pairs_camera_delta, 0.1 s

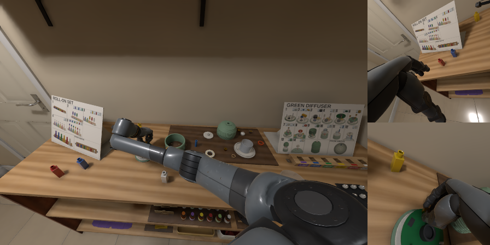R -225 114 746, -1 79 61, 50 -52 69, 9, tips 17 34 124, 25 61 125, 6 58 124, -13 42 57. L -548 207 255, -1 79 61, 43 56 -71, 96, tips 17 13 122, 29 -106 123, 6 -107 125, -18 -107 121. Base. Head -25 38. Camera 612, 0 -79 -62

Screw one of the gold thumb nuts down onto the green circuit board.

R: position x=+2 y=+1 z=-1 rotation rx=+0.0 ry=+9.3 rz=+6.0 grip=-9 thumb thumb_x=+2 thumb_y=+13 thumb_z=-4 index index_x=-1 index_y=-7 index_z=-2 middle middle_x=+0 middle_y=-5 middle_z=-2 ring ring_x=+0 ring_y=+0 ring_z=+0 | L: position x=+0 y=+0 z=+0 | base forward=+0 left=+0 turn_left=+0.0 | head pan=+0.1 tilt=+0.0
